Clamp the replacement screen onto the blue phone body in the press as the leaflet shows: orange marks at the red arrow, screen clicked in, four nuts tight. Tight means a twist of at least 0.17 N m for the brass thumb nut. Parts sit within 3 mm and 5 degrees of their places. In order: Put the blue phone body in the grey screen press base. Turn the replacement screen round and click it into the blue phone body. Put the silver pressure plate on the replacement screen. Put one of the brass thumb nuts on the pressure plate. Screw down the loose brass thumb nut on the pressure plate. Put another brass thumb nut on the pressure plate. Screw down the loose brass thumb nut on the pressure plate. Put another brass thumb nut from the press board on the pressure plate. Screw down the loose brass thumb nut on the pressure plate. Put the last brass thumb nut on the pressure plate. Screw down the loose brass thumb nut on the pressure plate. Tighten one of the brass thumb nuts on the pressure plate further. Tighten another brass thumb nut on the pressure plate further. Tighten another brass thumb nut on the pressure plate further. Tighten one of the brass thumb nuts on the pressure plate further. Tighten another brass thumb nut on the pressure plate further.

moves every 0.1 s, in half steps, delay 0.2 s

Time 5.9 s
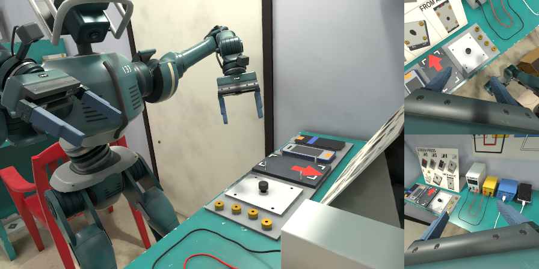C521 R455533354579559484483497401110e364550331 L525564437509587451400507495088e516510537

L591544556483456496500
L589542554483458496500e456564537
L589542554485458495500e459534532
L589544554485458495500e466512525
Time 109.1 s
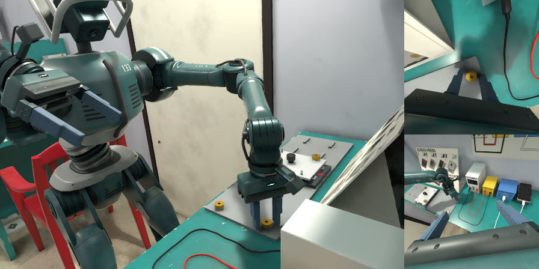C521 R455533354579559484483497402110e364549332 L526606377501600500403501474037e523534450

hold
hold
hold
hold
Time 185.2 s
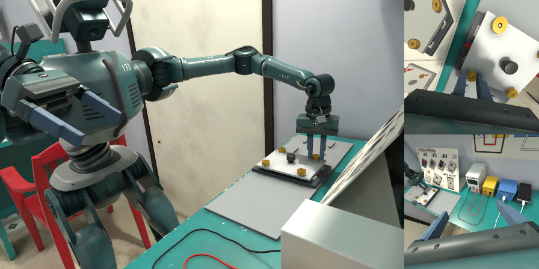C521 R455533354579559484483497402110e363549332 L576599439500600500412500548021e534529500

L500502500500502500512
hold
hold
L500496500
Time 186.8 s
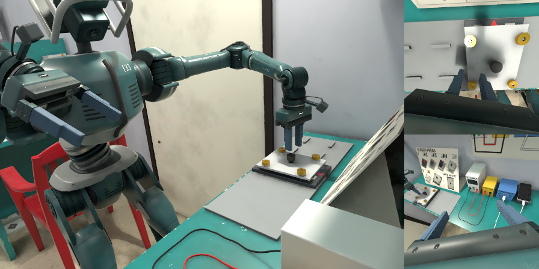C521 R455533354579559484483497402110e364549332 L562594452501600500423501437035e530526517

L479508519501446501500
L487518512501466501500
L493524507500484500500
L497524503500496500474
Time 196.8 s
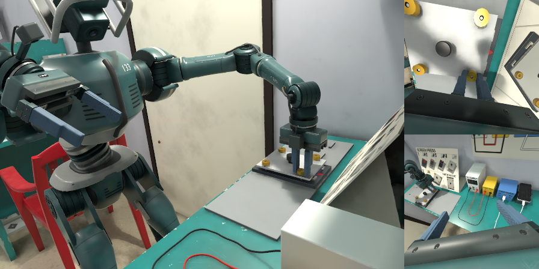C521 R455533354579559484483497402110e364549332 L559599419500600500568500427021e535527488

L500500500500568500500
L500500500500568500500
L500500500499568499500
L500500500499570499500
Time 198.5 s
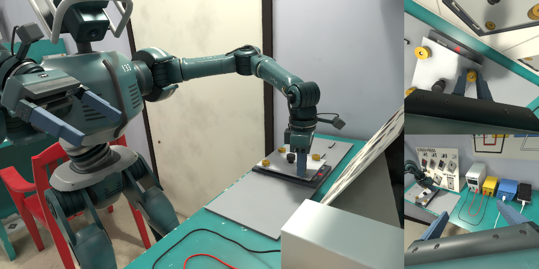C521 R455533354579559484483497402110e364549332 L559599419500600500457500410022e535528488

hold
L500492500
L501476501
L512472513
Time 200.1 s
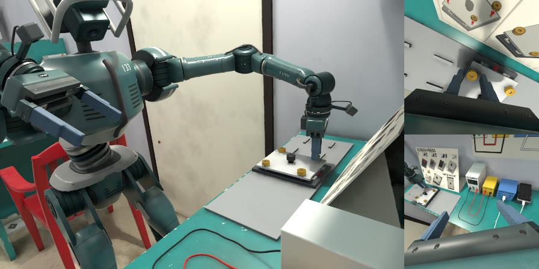C521 R455533354579559484483497402110e364549332 L576599439501600500454501411041e534528500

hold
L500500500500500500474
hold
hold
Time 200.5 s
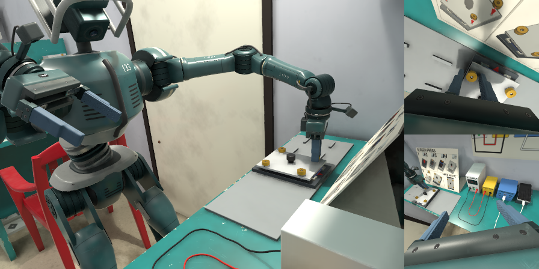C521 R455533354579559484483497402110e364549332 L576599439500600500454500411031e534529500

hold
L500500500500504500500
L500500500500510500500
L500500500500518500500
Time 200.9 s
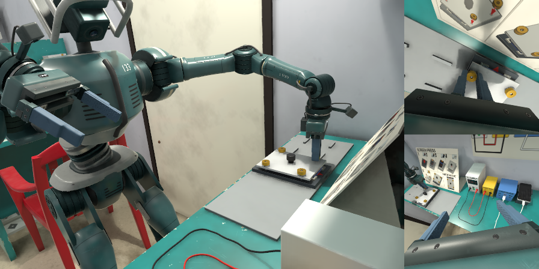C521 R455533354579559484483497402110e364549332 L576599439500600500454500411021e534529500

L500500500500524500500
L500500500500522500500
L500500500500516500500
L500500500500510500500
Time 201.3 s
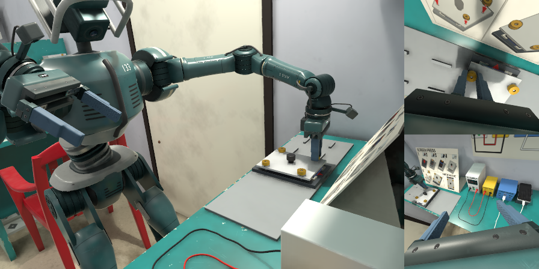C521 R455533354579559484483497402110e364549332 L576599439500600500443500418021e534529500

L500500500500508500500
hold
hold
L500500500500502500514
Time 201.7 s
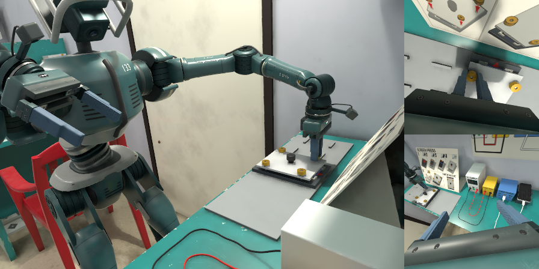C521 R455533354579559484483497402110e364549332 L576599439500600500438500421021e534529500

L500500500500502500512
hold
hold
L500496500
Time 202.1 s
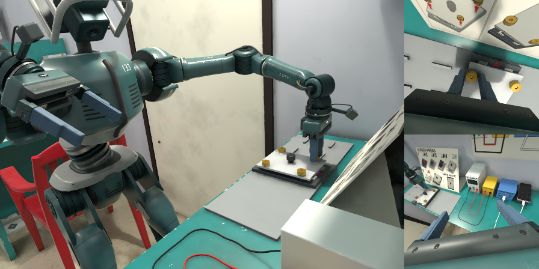C521 R455533354579559484483497402110e364549332 L576599439500600500437500422033e534529500

L500482500
L497462500499500499527
L490446501495500494500
L480438505489502485500
L463438509480504475500
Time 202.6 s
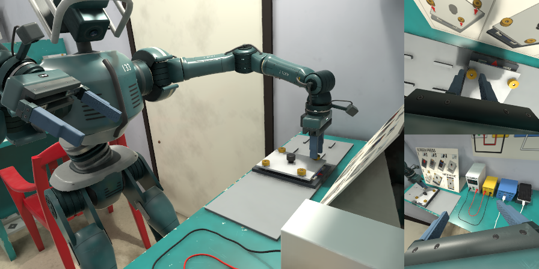C521 R455533354579559484483497402110e364549332 L576595439501600500437500422039e534527501

L448442511471506467500
L437442514464506460500
L427438512461506457500
L429438510461506460500
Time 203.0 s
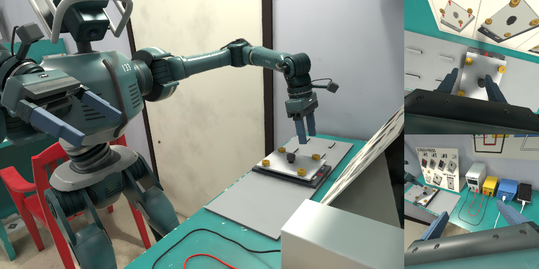C521 R455533354579559484483497401110e364549332 L569582441518597486435501424060e530524518

L437444508465508464500
L450456507472506472500
L463468504480504481500
L477482502489502491500
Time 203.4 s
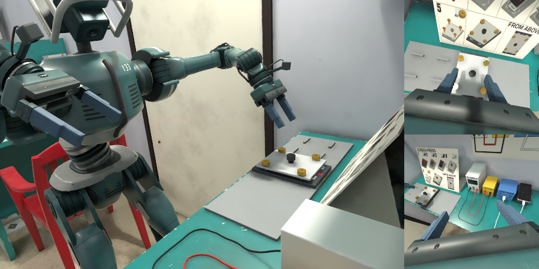C521 R455533354579559484483497401110e364549332 L554569443545580459432500426060e518528540

L492494500497502497500
L500500500
L500500500500500500500
hold
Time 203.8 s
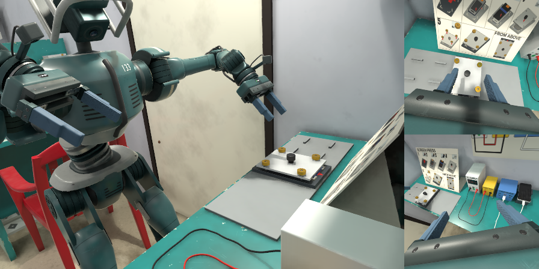C521 R455533354579559484483497402110e364549332 L549565444551571451431500428060e513530545

hold
hold
hold
hold
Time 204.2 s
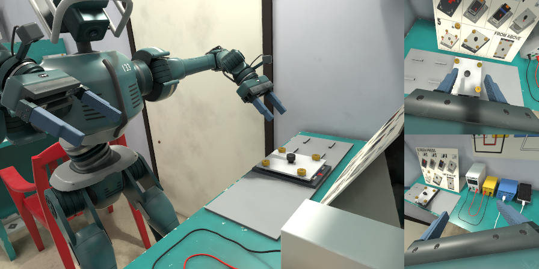C521 R455533354579559484483497402110e364549332 L549565444551571451431500428060e513530545

hold
hold
hold
hold
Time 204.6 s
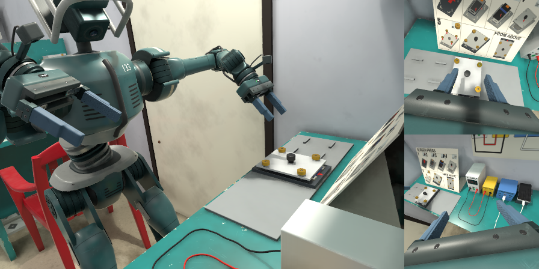C521 R455533354579559484483497402110e364549332 L549565444551571451431500428060e513530545

hold
hold
hold
hold
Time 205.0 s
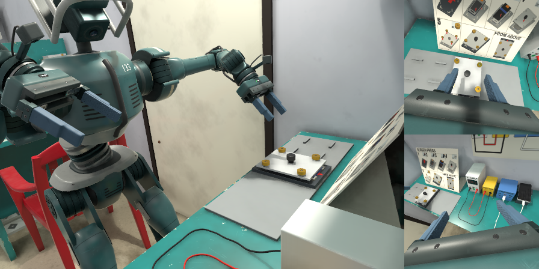C521 R455533354579559484483497402110e364549332 L549565444551571451431500428060e513530545

done
